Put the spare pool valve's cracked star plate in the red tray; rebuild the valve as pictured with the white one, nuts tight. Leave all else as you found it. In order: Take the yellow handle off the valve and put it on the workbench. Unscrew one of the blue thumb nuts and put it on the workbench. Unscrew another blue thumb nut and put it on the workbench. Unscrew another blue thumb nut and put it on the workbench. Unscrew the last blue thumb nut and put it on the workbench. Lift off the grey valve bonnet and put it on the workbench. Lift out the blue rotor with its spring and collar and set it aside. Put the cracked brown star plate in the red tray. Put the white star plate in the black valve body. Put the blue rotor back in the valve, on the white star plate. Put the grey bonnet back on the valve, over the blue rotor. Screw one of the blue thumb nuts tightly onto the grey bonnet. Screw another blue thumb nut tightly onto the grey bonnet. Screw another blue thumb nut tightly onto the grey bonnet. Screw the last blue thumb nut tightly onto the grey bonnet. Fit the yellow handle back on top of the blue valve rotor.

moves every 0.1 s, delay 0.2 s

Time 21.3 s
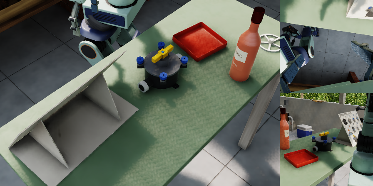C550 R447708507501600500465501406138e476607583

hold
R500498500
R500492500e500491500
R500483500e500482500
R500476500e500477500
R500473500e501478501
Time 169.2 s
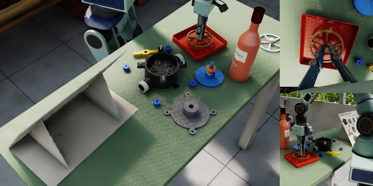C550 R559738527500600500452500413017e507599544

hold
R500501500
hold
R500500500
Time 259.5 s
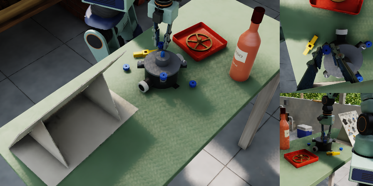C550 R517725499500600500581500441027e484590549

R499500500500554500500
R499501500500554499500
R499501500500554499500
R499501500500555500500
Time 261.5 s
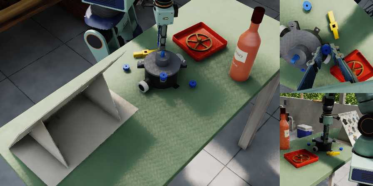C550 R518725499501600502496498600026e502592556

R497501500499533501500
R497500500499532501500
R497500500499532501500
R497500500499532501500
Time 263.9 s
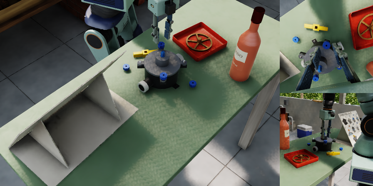C550 R519715498501600500579499561039e503590564

R518493481500453500500
R519497480500453500500
R518500480500453501500
R518502479500452500500
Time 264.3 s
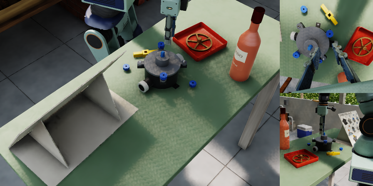C550 R526709491500600500521500598039e504591560

R518505480501453500500
R517507480500453500500
R517509481500453500500
R517510481500452500500
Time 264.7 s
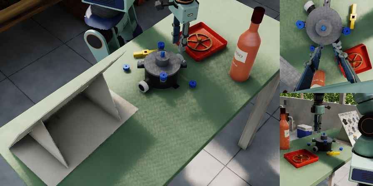C550 R534710482500600501452499588039e508595552

R516513482500453500500
R516516483500452499500
R514518484500453499500
R512519486499453500500
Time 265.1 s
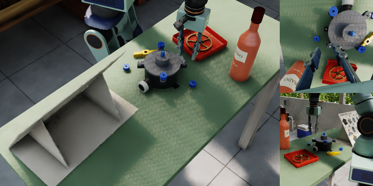C550 R541715474499600501406499535039e510601542

R510522489499452500500
R508524492500453500500
R505524494500457500500
R503522497500463500500
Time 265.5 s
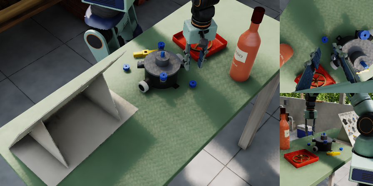C550 R546723468500600500406500465039e511607533

R501518499500478500500
R500514500500492500500
R500508500
hold
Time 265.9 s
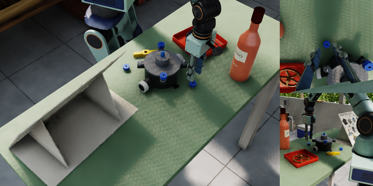C550 R548733466499600501436500423039e510612526

hold
hold
R500504500500501499500
R500509500499502499500
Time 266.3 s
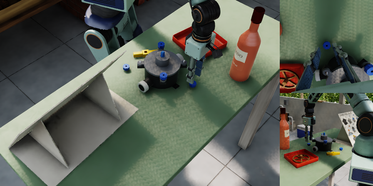C550 R548735466500600500436500423039e511613526

R500517499
R500521500
R500518499
R500512500
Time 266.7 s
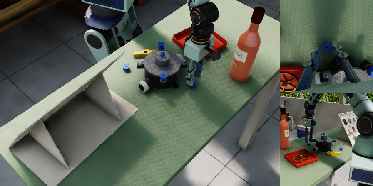C550 R548739466501600500435500424039e511614525

R500505500500500500500
hold
R500500500
R500500500500500500481
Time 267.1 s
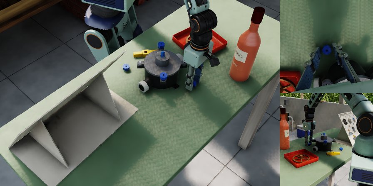C550 R548744466500600500435500424039e513617523

hold
hold
hold
hold
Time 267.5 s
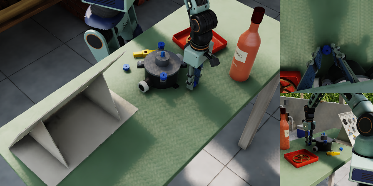C550 R548744466500600500435500424026e513617523

hold
R500500500500500500493
R500500500500500500504
hold
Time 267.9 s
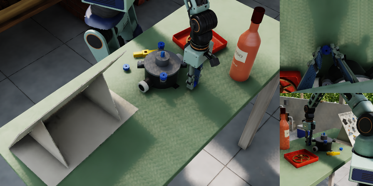C550 R548744466500600500435500424025e513617523

hold
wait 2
R500494500500499500500
R500488500500496500500
R500483500500483500500
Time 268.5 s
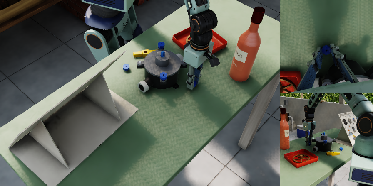C550 R548744466500600500435500424025e513617523

R500482500500468501500
R500480500500457501500
R500479500500453500500
R499478502501451500500
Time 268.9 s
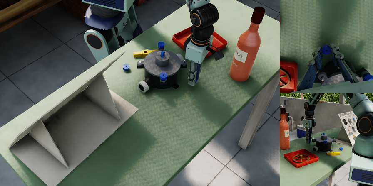C550 R548738466500600500457500410025e509614524

R498478503501452501500
R497478504500450501500
R496479506500450500500
R495479508500450500500
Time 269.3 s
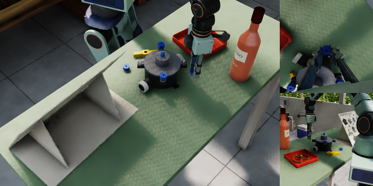C550 R547728467500600500526500404025e502610524

R494480509500451500500
R494482511500452500500
R492483511500451501500
R491484513501451501500
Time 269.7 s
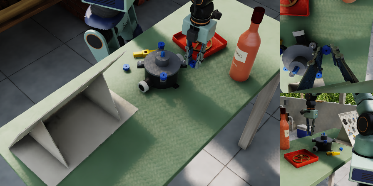C550 R545719470500600499585499447025e493606526

R491485514501451501500
R491490515500454500500e480493505
R492495513500460500500
R494502508500473500500
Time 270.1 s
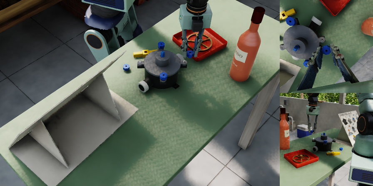C550 R541712475500600500598500518025e485602529

R498507503501486500500
R500506501
hold
R500500500
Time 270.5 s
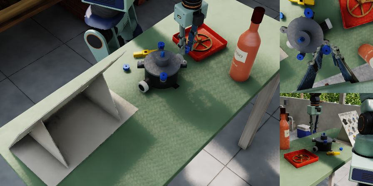C550 R539712479500600500582500557025e480601529

hold
R500501500
R499505500
R499509500
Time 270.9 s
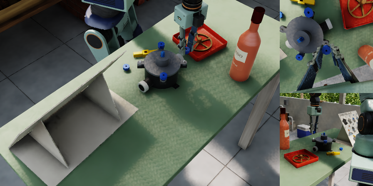C550 R539713479500600500582499557025e480601529

R499512500
R500514500499500500500
R500514500
R500511500
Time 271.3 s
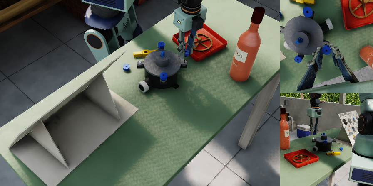C550 R539717479500600500582500557025e481602528

R500508500
R500506500
R500505500
R500505500
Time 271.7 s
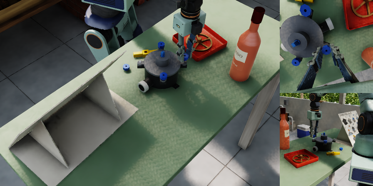C550 R538722479500600500582500557025e482603526

R500505500
R500505500
R500504501
R500503501
